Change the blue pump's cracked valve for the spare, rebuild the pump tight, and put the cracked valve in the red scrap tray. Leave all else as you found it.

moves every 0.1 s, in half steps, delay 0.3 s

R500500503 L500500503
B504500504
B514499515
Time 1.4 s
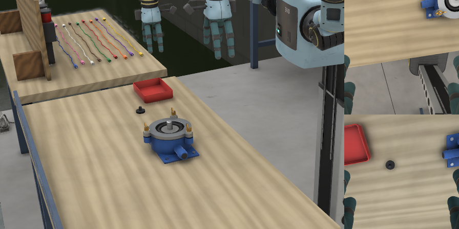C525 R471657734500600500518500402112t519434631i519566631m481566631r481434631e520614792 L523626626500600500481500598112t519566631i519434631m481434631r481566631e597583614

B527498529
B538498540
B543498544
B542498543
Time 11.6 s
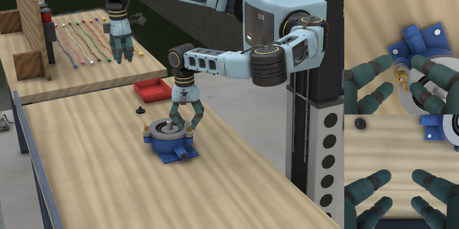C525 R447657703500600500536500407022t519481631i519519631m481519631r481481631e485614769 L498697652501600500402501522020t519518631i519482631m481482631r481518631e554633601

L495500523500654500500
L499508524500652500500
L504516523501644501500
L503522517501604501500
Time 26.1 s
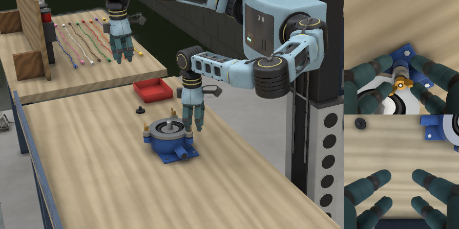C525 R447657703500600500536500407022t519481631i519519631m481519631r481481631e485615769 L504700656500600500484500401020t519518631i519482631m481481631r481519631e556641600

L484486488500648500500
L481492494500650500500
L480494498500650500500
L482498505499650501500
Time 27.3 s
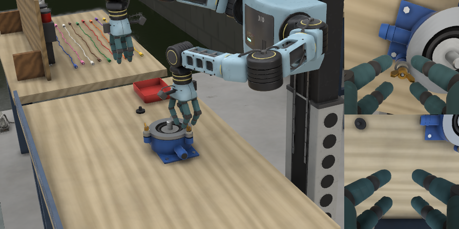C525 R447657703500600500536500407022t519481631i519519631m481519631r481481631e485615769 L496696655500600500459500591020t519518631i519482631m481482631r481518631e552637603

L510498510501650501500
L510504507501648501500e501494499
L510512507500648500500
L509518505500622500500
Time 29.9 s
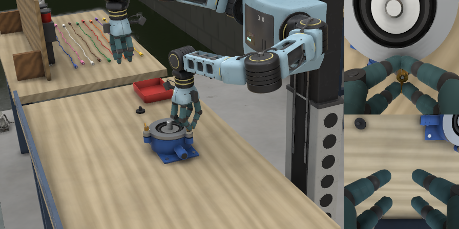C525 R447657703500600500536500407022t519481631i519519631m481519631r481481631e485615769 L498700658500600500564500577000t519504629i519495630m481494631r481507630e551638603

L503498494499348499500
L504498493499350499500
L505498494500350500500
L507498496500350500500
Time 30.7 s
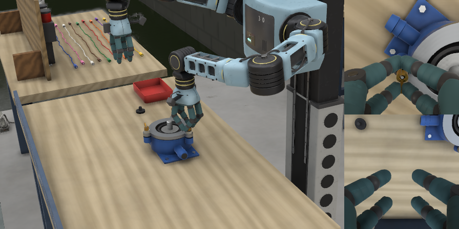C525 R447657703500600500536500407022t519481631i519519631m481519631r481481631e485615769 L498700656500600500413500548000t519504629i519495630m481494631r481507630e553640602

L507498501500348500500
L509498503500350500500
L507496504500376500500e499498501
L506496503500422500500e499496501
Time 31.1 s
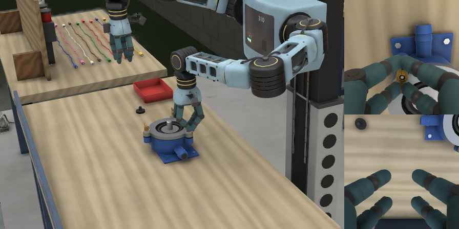C525 R447657704500600500536500407022t519481631i519519631m481519631r481481631e485616769 L500700656500600500407500463000t519504629i519495630m481494631r481507630e554641601

L503488500
L504480498
L503468500
L503460500
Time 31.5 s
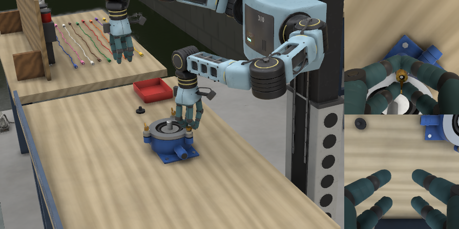C525 R447657703500600500536500407022t519481631i519519631m481519631r481481631e485615769 L500700656500600500456500410000t519504629i519495630m481494631r481507630e554641601

L501462501
hold
L501488501
hold
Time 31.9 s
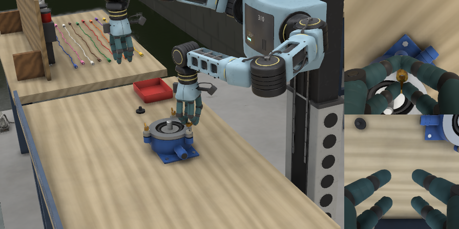C525 R447657703500600500536500407022t519481631i519519631m481519631r481481631e485615769 L500694656500600501460500408000t519504629i519495630m481494631r481507630e554639601

hold
hold
L508496494499510499500
L517494485499522499500
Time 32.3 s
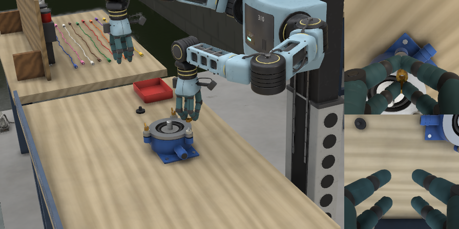C525 R447657703500600500536500407022t519481631i519519631m481519631r481481631e485615769 L500692656500600500460500408000t519504629i519495630m481494631r481507630e554639601

L530494468499544501500
L542500452499566501500
L557512436500594500500
L566526424500614500500
L562556432500630500500
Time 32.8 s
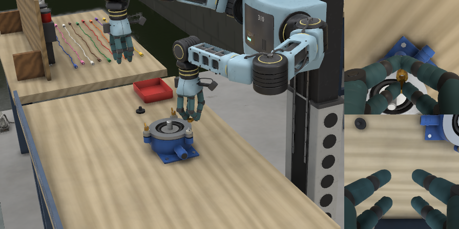C525 R447657703500600500536500407022t519481631i519519631m481519631r481481631e485615769 L503692653500600500446500416000t519504629i519495630m481494631r481507630e559638598

L551584443500636500500
L534602464499634499500e541522489
L521604478499622499500
L511592491499594501500
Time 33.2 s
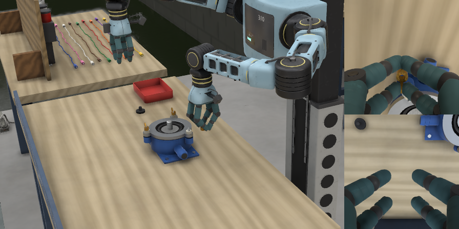C525 R447657703500600500536500407022t519481631i519519631m481519631r481481631e485615769 L513698641499600500406500467000t519504629i519495630m481494631r481507630e574640592

L507576498499566501500
L504556501499536501500
L501538501
L501520501
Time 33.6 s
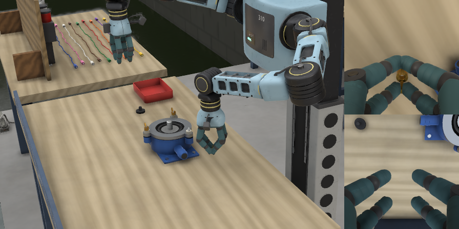C525 R447657703500600500536500407022t519481631i519519631m481519631r481481631e485615769 L516713637501600500404500528000t519504629i519495630m481494631r481507630e576643591

L501508501
hold
hold
R495500514 Lt500478485i500534471m500537469r500464471
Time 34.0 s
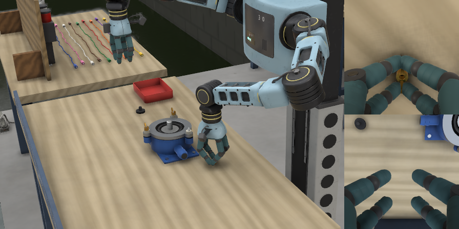C525 R447657703500600500536500407022t519481631i519519631m481519631r481481631e485615769 L517721637500600500409500542000t519504629i519495630m481494631r481507630e575646592

R485502530 L501500501501500501500t500491494i500518487m500521486r500480487
R472506553 L501498501t500508501i500496499m500498498r500502499
R461510571 L501496501t500513502i500487501m500488500r500511500
R452514584 L501484501m500487500r500512501
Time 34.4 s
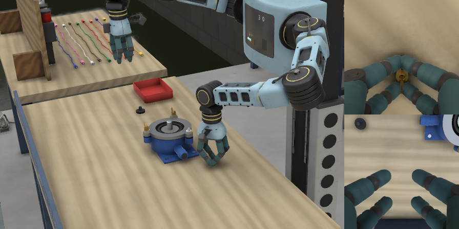C525 R447657704500600500536500407022t519481631i519519631m481519631r481481631e485615769 L517721637500600500409500542000t519504629i519495630m481494631r481507630e575646592

R450514588 L501470501500502500500m500489501r500511501
R454514581 L500446503500512500500m500496501r500504501
R464514565 L497426503500526500500
R479518540 L489402506500548500500m500501500r500499500
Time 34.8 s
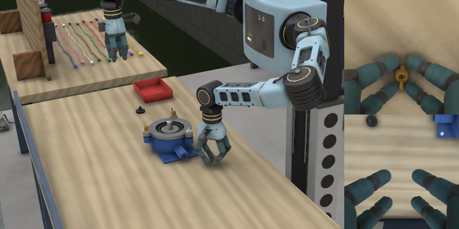C525 R440659716500600500536500407022t519481631i519519631m481519631r481481631e485617777 L517720637499600500409499542016t519516631i519485630m481483631r481516631e576645592

R491520522 L475390512499566499500
R499516507 L447394527499578499500
L419412542500584500500e410466531
L393440556501588499500
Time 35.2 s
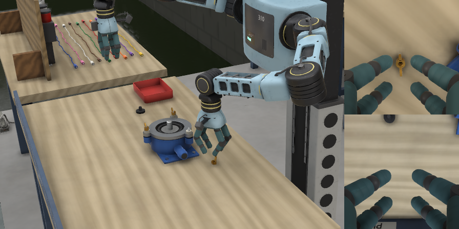C525 R434661725500600500536500407022t519481631i519519631m481519631r481481631e485619781 L516710637499600500416499554019t519517631i519482631m481481631r481519631e576642591

L377464563500588500500
L371480568500588500500
L371484568500588503500
L376486565500584503500
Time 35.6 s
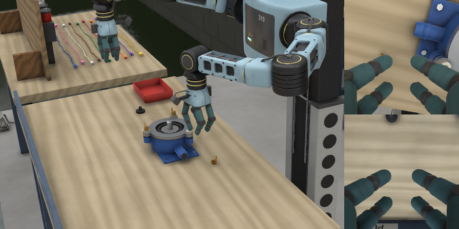C525 R433663726500600500536500407022t519481631i519519631m481519631r481481631e485620782 L504694643500600500450500586019t519518631i519482631m481481631r481519631e564637595

L384488559500578503500
L396490553500570503500
L408494545502560504500
L426498538502548504500
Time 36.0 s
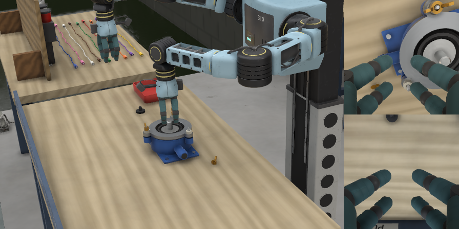C525 R433664726500600500536500407022t519481631i519519631m481519631r481481631e485620782 L479691655502600500504500600019t519518631i519482631m481481631r481519631e540635614

L443502529500538503500
L465510517
L483516506
L497516500500502503500
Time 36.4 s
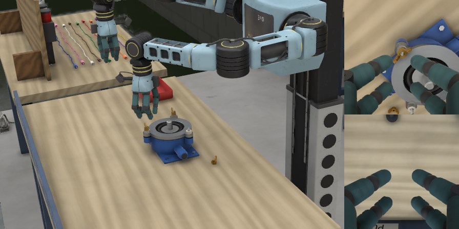C525 R433664726500600500536500407022t519481631i519519631m481519631r481481631e485620782 L464690663502600501538499592019t519518631i519482631m481481631r481519631e531635628

hold
hold
hold
hold
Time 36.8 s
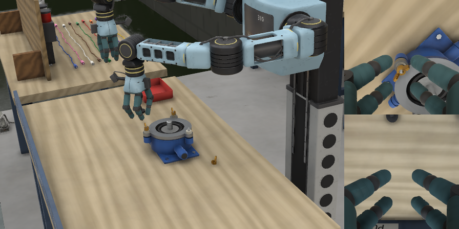C525 R433664726500600500536500407022t519481631i519519631m481519631r481481631e485620782 L460692665501600500544499590019t519518631i519482631m481481631r481519631e530636632

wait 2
R504498498 L503498497
R506498497
hold
L504498498
hold
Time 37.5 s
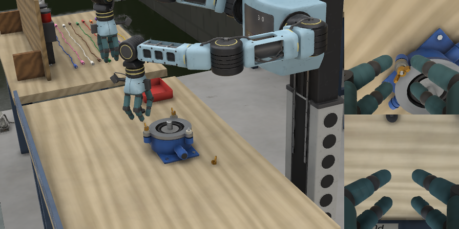C525 R433663726500600500536500407022t519481631i519519631m481519631r481481631e485620782 L460692664501600500544499590019t519518631i519482631m481481631r481519631e530636631

hold
L506508500
L506520500500500503500
L506534500
L506542500
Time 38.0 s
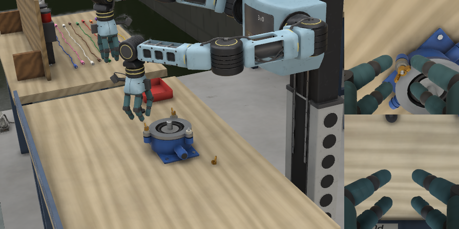C525 R433663726500600500536500407022t519481631i519519631m481519631r481481631e485620782 L461692664501600500544499590019t519518631i519482631m481481631r481519631e530636631

L504538498
L503530497500490500500
L501516490500450500500
L501508484500402500500
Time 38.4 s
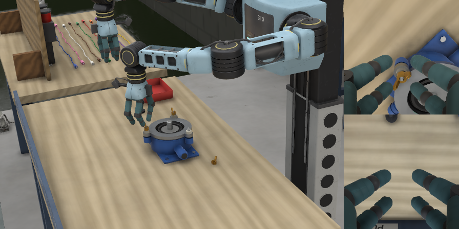C525 R433663726500600500536500407022t519481631i519519631m481519631r481481631e485620782 L461699664500600500544500590019t519518631i519482631m481481631r481519631e530639630

L502502477500366500500
L506498476500352500500
L512498476500348500500
L515498478500346500500m500501500r500499500
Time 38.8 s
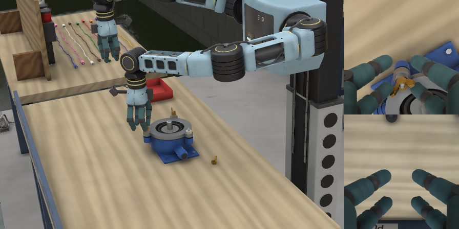C525 R433663726500600500536500407022t519481631i519519631m481519631r481481631e485620782 L461701663500600500512500599019t519518631i519482631m481481631r481519631e530640630

L519498482499346499500
L522498485499346499500
L525498491499346499500
L527500495500346500500
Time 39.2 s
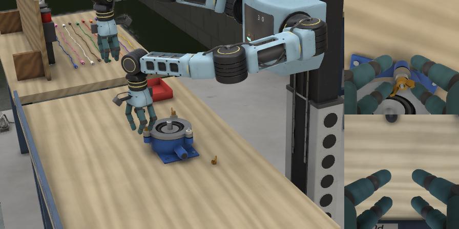C525 R433663726500600500536500407022t519481631i519519631m481519631r481481631e485620782 L462701659500600500431500572019t519518631i519482631m481481631r481519631e532640627

L527498501500346500500r500498500
L526498505500346500500
L523498511500346500500m500502499
L522498515500346500500
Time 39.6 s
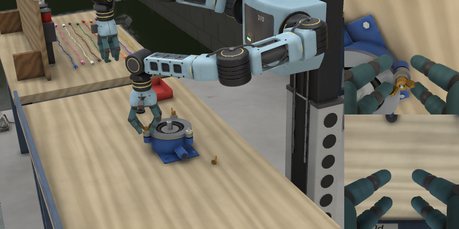C525 R433663726500600500536500407022t519481631i519519631m481519631r481481631e485620782 L466701658500600500400500491019t519518631i519482631m481481631r481519631e534641623

L518498519501346499500r500499499
L513498521501346499500m500502500
L506500522501346499500
L502498521500362500500
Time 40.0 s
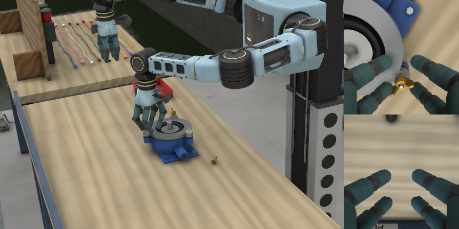C525 R433663726500600500536500407022t519481631i519519631m481519631r481481631e485620782 L469701660500600500445500416019t519518631i519482631m481482631r481518631e535641621

L503490508500446500500
L504482493500542500500
L502478480500614500500
L501478476500644500500m500500499
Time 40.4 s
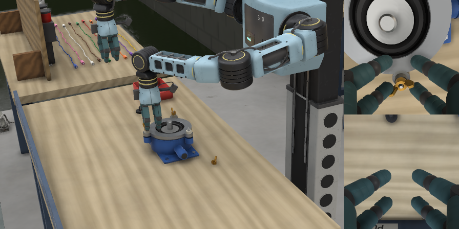C525 R433663726500600500536500407022t519481631i519519631m481519631r481481631e485620782 L470701664500600500526500403019t519518631i519482631m481482631r481518631e535643622

L495484476500652500500m500499500r500501500
L491488478500654500500
L487494482500654500500
L483496486500654500500
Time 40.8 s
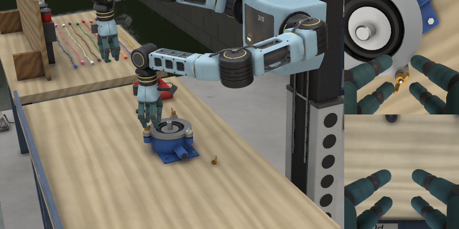C525 R433663726500600500536500407022t519481631i519519631m481519631r481481631e485620782 L470697661500600500467500405019t519518631i519482631m481483631r481517631e535641621

L480498492500654500500
L479498496501654501500
L479500502501654501500
L480500506500654503500
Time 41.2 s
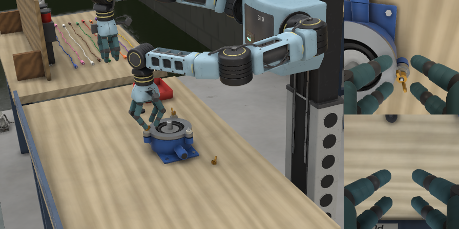C525 R433663726500600500536500407022t519481631i519519631m481519631r481481631e485620782 L467696658501600500406501467019t519518631i519482631m481482631r481518631e535639622

L483498512500652503500
L486500517500654503500
L491506522500654500500
L494514521500646500500
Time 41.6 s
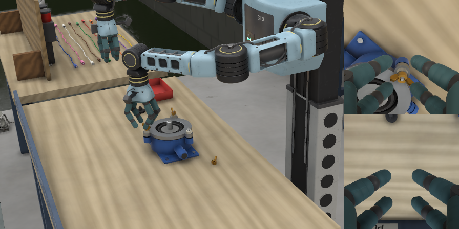C525 R433663726500600500536500407022t519481631i519519631m481519631r481481631e485620782 L462697659500600500422500562019t519518631i519482631m481482631r481518631e532639626

L499520516500604500500
L502522507501548501500
L504516493500468503500
L508508483500406503500
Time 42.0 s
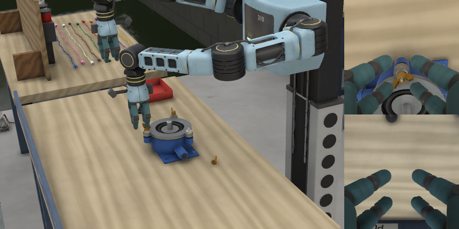C525 R433663726500600500536500407022t519481631i519519631m481519631r481481631e485620782 L460698662500600500492500600019t519518631i519482631m481482631r481518631e530639630

L512502478500366500500
L516500477500352500500
L521498481500348500500
L522498485500346500500r500499500
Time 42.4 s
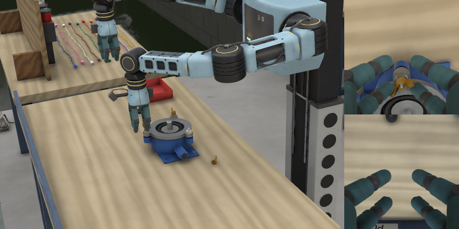C525 R433663726500600500536500407022t519481631i519519631m481519631r481481631e485620782 L461701660499600500458500591019t519518631i519482631m481482631r481519631e531640628

L525498491500346500500
L527498495501346499500
L527498501501346499500
L526498505501346499500r500498500
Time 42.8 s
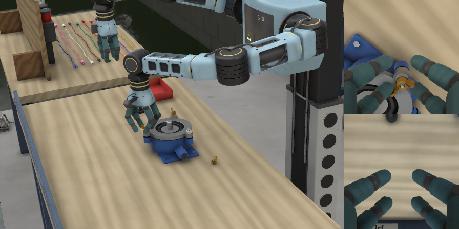C525 R433663726500600500536500407022t519481631i519519631m481519631r481481631e485620782 L464701658500600500406500535019t519518631i519482631m481482631r481519631e533641625

L523498511500346500500
L522500515499346499500
L518500519499346499500
L512498522501346499500r500499500
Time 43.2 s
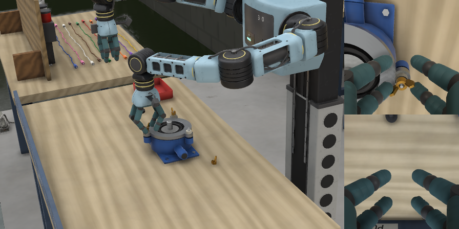C525 R433663726500600500536500407022t519481631i519519631m481519631r481481631e485620782 L468700658500600500414500449019t519518631i519482631m481482631r481518631e535642622

L506498522501346499500
L502498521501354501500e493502513
L502500516500396500500e495500511
L500500508500444500500e495494509
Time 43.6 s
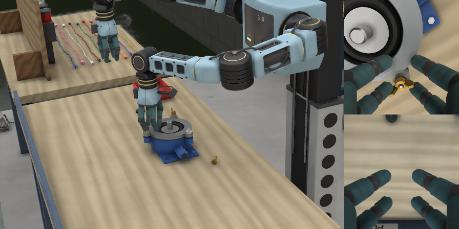C525 R433663726500600500536500407022t519481631i519519631m481519631r481481631e485620782 L470700662500600500487500401019t519518631i519482631m481481631r481518631e535643621

L503500503
L503498500m500502499
hold
hold
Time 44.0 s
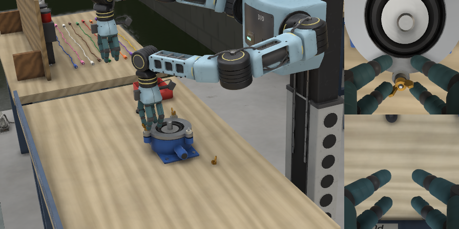C525 R433664726500600500536500407022t519481631i519519631m481519631r481481631e485620782 L469701664500600500542500409019t519518631i519482631m481481631r481517631e534642623

L505490491500550500500
L507482484500600500500
L505476477501638501500m500501500
L499478475501650501500r500501500
L495484476500652500500m500499500
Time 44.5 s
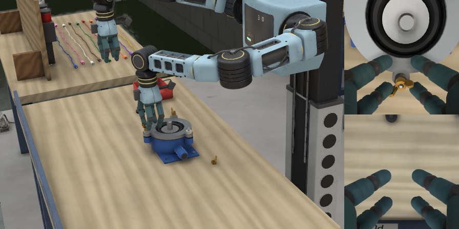C525 R433663726500600500536500407022t519481631i519519631m481519631r481481631e485620782 L470700664501600500530500405019t519518631i519482631m481482631r481517631e535641622

L489490479500654500500
L485494483500654500500
L483496486500654500500
L480498492499654501500
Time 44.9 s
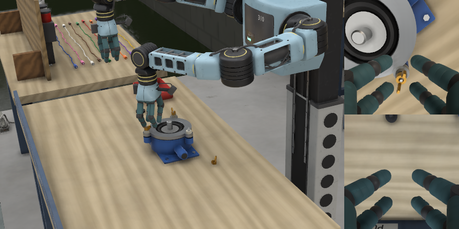C525 R433663726500600500536500407022t519481631i519519631m481519631r481481631e485620782 L469697660500600500457501410019t519518631i519482631m481483631r481518631e535640621

L480498495500652503500
L479498502500652503500
L480498506501654501500
L482500513500654500500
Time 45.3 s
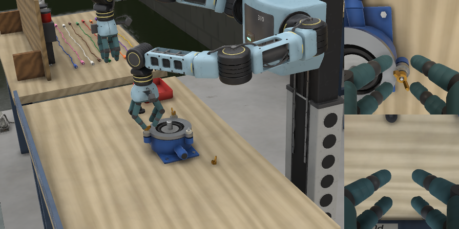C525 R433663726500600500536500407022t519481631i519519631m481519631r481481631e485620782 L466696658501600500403501478019t519518631i519482631m481482631r481518631e534639623

L486500517500654500500
L491508522500654503500
L495514520501646501500
L500522514501604501500
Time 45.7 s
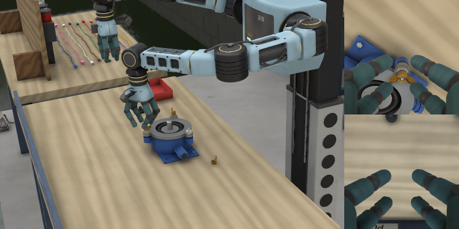C525 R433663726500600500536500407022t519481631i519519631m481519631r481481631e485620782 L462696659501600500421501562019t519518631i519482631m481482631r481518631e532638627

L503522506500548500500
L504516493499470501500
L507508484499406501500
L511500480500366500500
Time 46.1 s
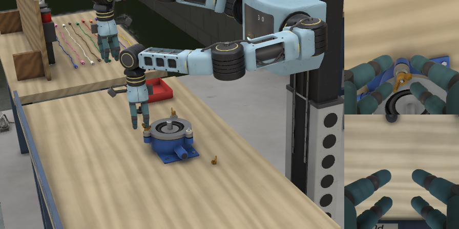C525 R433663726500600500536500407022t519481631i519519631m481519631r481481631e485620782 L461699662500600500496500600019t519518631i519482631m481482631r481518631e530639630

L515498478501350501500
L521498481500348500500
L524498484500346500500
L525498491500346500500m500501500
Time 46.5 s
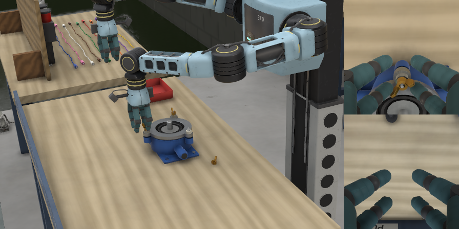C525 R433663726500600500536500407022t519481631i519519631m481519631r481481631e485620782 L461700660500600499458501591019t519518631i519482631m481482631r481518631e531640629

L527498495500346500500
L527498501500346500500r500498499
L526498505501346499500
L523498511501346499500
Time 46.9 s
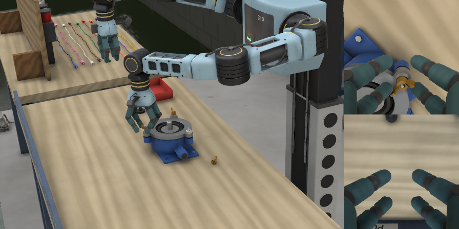C525 R433663726500600500536500407022t519481631i519519631m481519631r481481631e485620782 L464700658500600500403500524019t519518631i519482631m481481631r481519631e533641624

L522498515501346499500m500501501
L518498519500346500500r500499500
L513498521500346500500
L506498522500346500500m500501500
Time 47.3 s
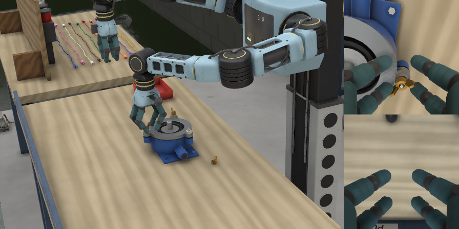C525 R433664726500600500536500407022t519481631i519519631m481519631r481481631e485620782 L468700659500600500428500431019t519518631i519482631m481481631r481518631e536642621

L502498521501362499500
L502490507501446499500r500499500
L504482493500542500500
L502478480500614500500m500502499
